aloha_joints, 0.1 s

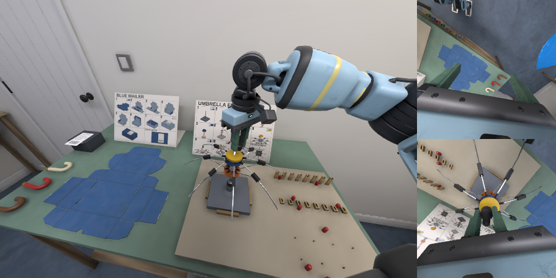R joints 131 37 -91 98 -74 98 -142, 495 -179 1093, -1 0 -100, -40 92 0, 25. L joints 17 123 36 87 124 -115 17, 371 467 1292, 0 0 -100, 0 100 0, 110. Torso joints 432. Base. Head -12 36. Camera 186 -18 1358, 79 -17 -59, -21 -98 0
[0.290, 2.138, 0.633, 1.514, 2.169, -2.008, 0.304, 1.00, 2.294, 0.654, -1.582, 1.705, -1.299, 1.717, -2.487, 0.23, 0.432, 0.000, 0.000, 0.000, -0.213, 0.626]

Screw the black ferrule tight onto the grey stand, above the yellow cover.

[0.290, 2.137, 0.633, 1.514, 2.169, -2.008, 0.304, 1.00, 2.282, 0.638, -1.575, 1.706, -1.309, 1.709, -2.534, 0.00, 0.432, 0.000, 0.000, 0.000, -0.212, 0.625]
